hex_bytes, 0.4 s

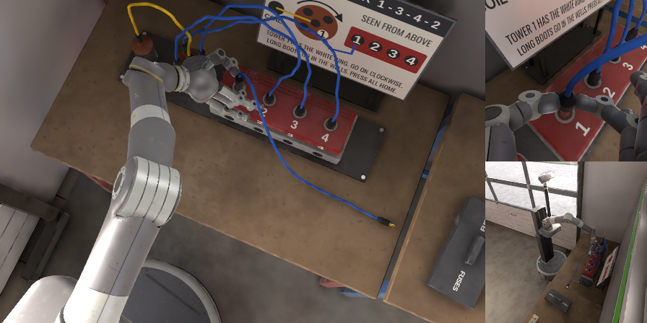R -2 1348 536, 78 59 23, 28 1 -96, 16, tips 0 -19 158, 30 94 177, 0 20 161, -30 94 177. Base. Camera 1507, 0 97 23, 100 0 0

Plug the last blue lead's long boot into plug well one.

7C8801829800800800FE8800800800800800800800800800800800800800800800
